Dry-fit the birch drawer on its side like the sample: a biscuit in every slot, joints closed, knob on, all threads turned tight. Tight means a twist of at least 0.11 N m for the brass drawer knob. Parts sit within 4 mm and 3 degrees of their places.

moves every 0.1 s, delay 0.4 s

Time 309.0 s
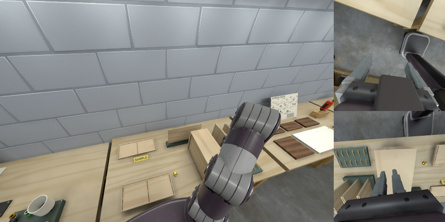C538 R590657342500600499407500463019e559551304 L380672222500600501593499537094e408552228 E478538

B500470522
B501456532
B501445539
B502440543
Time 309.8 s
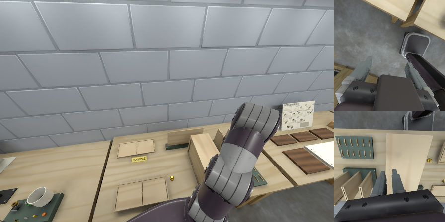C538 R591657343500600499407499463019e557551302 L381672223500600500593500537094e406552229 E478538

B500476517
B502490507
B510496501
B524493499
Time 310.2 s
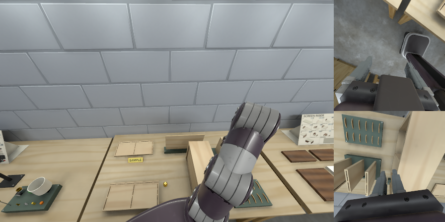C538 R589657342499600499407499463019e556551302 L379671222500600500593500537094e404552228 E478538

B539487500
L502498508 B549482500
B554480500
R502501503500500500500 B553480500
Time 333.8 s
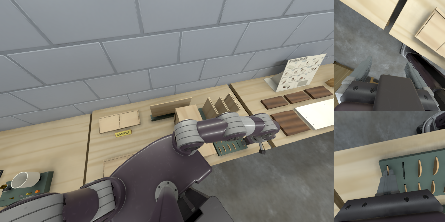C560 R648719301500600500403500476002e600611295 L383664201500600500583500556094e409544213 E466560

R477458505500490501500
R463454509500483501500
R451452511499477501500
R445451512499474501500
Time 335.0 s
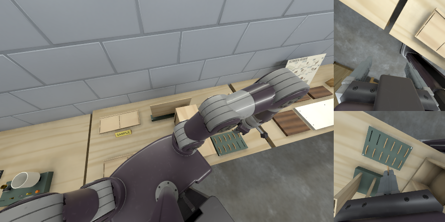C560 R610672310501600500437501422002e576558300 L384664201500600500583500556094e409544213 E466560

R434480515500473502500
R431487516500473502500e458484493 Le501500500
R429494517500473502500e465488494
R427499518501473502500
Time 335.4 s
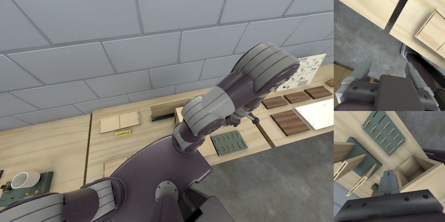C560 R582654317501600500476500403002e547539298 L384664201500600500583500556094e410544213 E466560

R426501517501473502500
R426500517500472502500
R426500517500472502500
R427501517500473503500
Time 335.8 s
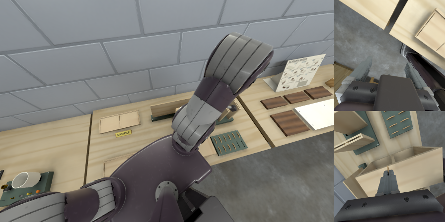C560 R558651323502600499509499400002e534535295 L384665201500600500583500556094e410545213 E466560

R428506517500473503500
R430511517500473503500
R433519517500473503500
R435526516500473502500
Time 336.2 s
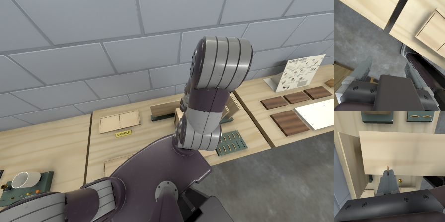C560 R527651330503600500547499412002e525534294 L384665201500600500583500556094e410545213 E466560

R437535515500473502500
R440541514500473502500
R442544514500473502500
R442545514500473502500
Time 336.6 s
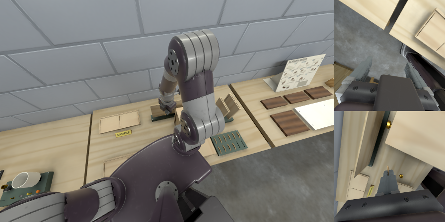C560 R499657337502600500577499436002e515537304 L384665201500600500583500556094e410545213 E466560

R442547513500473502500
R443547513500473502500
R443547513501473502500
R445546513501474502500
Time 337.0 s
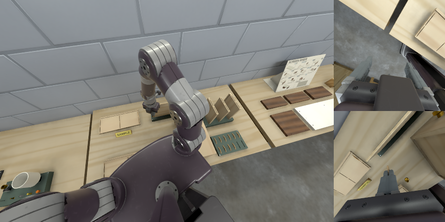C560 R475675342502600500595498469002e495551319 L384665201500600500583500556094e410545213 E466560

R455545510501479501500
R468544508501485501500
R483539504501491502500
R495532502
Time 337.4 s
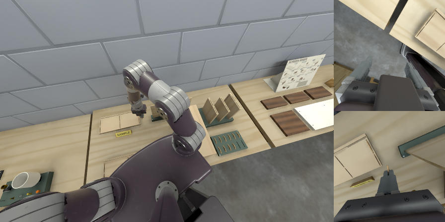C560 R452694348501600499600499507002e476571327 L384665201500600500583500556094e410545213 E466560

R500519500
hold
R501500500500500500500
R501499500
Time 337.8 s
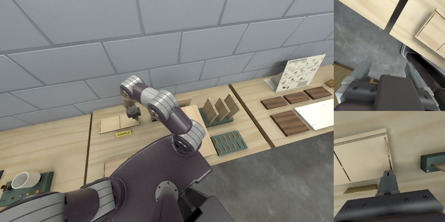C560 R440712350501600500597499525002e466591329 L384665201500600500583500556094e411545213 E466560

hold
hold
hold
R502499499
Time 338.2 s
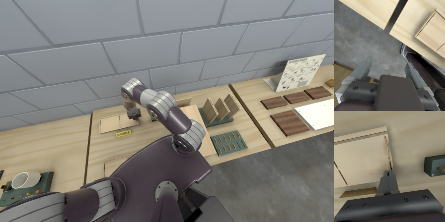C560 R440715351500600500597500526002e465595330 L384665201500600500583500556094e410545213 E466560

R503499499
hold
hold
hold
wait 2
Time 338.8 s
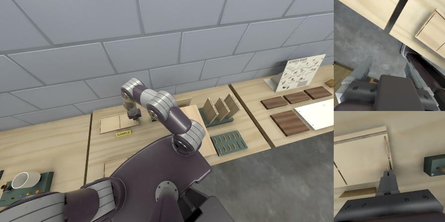C560 R440715350500600500597500526002e466595330 L384665201500600500583500556094e411545213 E466560

hold
R502501500
R504504502
R505506502
R503506501
R502508500
R501511500
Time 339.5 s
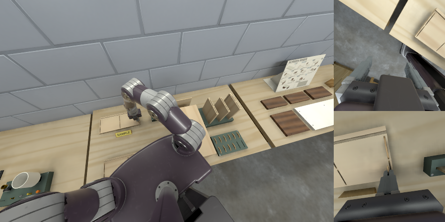C560 R441716351501600500597499526002e466595330 L384665201500600500583500556094e411545213 E466560

R501514500500501501500
R501515500
R501513500
R501510500
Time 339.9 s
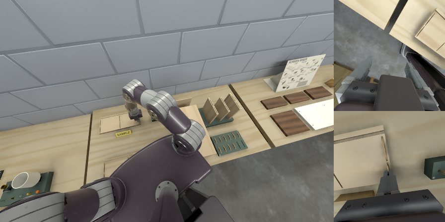C560 R442719351501600500597499526002e466598330 L384665201500600500583500556094e410545213 E466560

hold
R501509500
hold
hold
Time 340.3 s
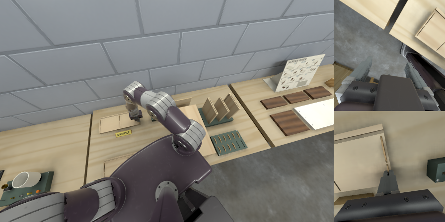C560 R441721352500600500597500525002e465601332 L384665201500600500583500556094e409545214 E466560

R501510500
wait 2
R501503500
R502498500
R508496502
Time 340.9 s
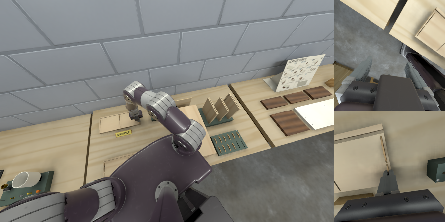C560 R441721352500600500597500525002e465601332 L384665201500600500583500556094e410545214 E466560

R515496504
R521497504
R522498504
R519499505
R516499505
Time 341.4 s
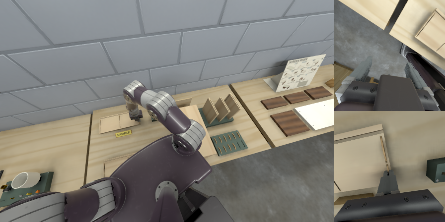C560 R443721351500600500597500525002e467600331 L384665201500600500583500556094e411545213 E466560

R511499503
hold
hold
hold
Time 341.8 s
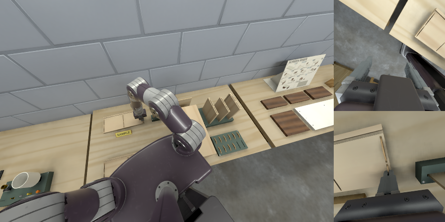C560 R450721354499600500597501525002e470598334 L384665201500600500583500556094e410545213 E466560

R501498500
R501499500500500500516
hold
R501499499
hold
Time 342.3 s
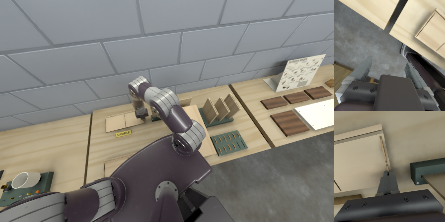C560 R453721354500600500597500525002e471598335 L384665201500600500583500556094e411545213 E466560

R501497500
R502483500
R502465500
R502446499
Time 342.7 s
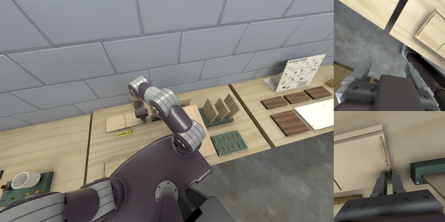C560 R453720354500600500597500525018e471598335 L384665201500600500583500556094e410545213 E466560

R502434499
R502429499
R502431499
R502445499
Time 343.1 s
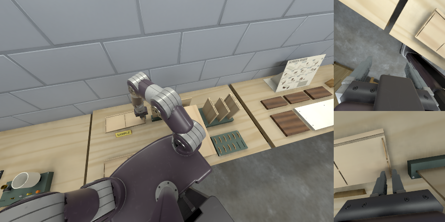C560 R453711354500600500597500525018e472591334 L384665201500600500583500556094e411545213 E466560

R502462499
R502480500
hold
R501499500
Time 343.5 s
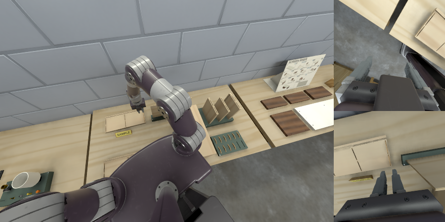C560 R453683355499600501597500525018e479568328 L384665201500600500583500556094e410545213 E466560

hold
B499501501
R501499500 B493505506
B481513515
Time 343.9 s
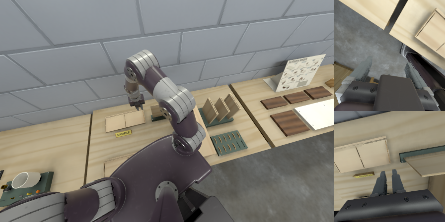C560 R453676354500600500597500525018e482561325 L384665201500600500583500556094e410545213 E466560

B468521525
B458528532
B453531536
B453531537
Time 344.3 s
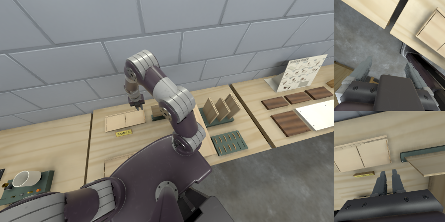C561 R453676353500600499597500525018e482561322 L384665199500600499583500556094e410545210 E466560

B459527533
B469521525
B482512515
B497503509
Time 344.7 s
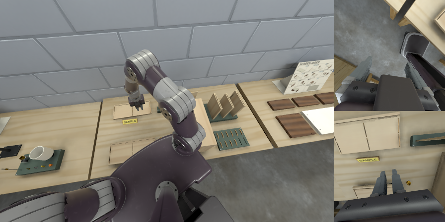C560 R453675354500600500597500525018e484561328 L384665200500600501582500557094e411545218 E466560

B514495516
B530489531
B542485545
B546484549
